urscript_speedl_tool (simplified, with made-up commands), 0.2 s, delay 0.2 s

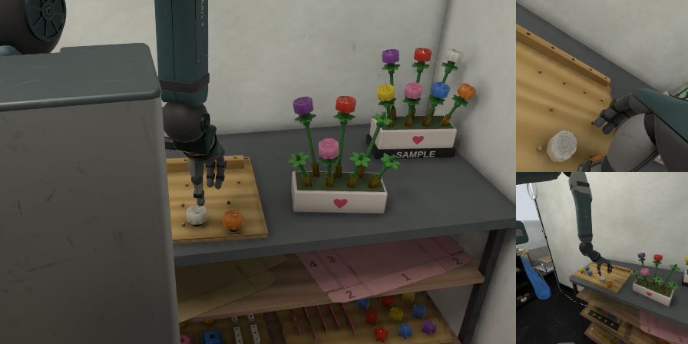R -88 573 889, 0 100 0, 32 0 95, 50, tips 15 14 124, 24 80 126, 6 80 125. Base. Camera 669, 1 51 86, 100 -2 0

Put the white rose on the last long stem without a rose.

speedl(in_tool([0.008, 0.000, 0.025, 0.00, 0.00, 0.00]), a=5)
rq_move(121)
set_thumb([0.000, 0.000, 0.000])
set_index([0.000, 0.000, 0.000])
set_middle([0.000, 0.000, 0.000])
set_base([0.000, 0.000, 0.00])
